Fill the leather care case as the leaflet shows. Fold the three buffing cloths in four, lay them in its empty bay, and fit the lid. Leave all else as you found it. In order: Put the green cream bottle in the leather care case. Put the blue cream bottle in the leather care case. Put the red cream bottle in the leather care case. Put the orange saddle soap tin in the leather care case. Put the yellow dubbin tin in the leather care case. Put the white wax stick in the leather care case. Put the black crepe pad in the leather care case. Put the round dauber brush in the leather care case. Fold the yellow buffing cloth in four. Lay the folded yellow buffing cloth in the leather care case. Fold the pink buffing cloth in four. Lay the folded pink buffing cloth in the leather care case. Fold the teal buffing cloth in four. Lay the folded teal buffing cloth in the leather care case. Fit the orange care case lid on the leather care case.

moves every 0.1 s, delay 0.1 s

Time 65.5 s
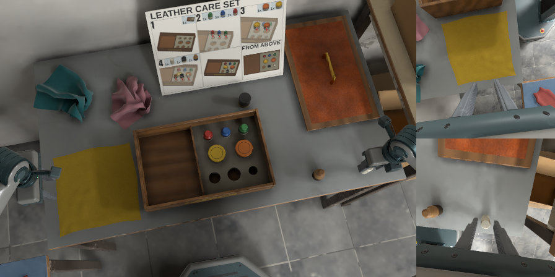C573 R630805319500600500599500517043e681743252 L394783298500600500517500401045e362734221

hold
hold
hold
R500499499500500500493
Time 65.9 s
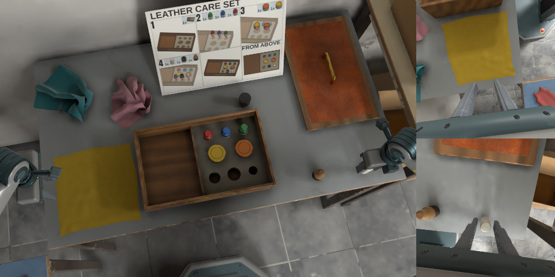C573 R630807319500600500599500517043e681743251 L394783298500600500517500401045e362734221

hold
R500499499500500500493
hold
R500499499501500500493
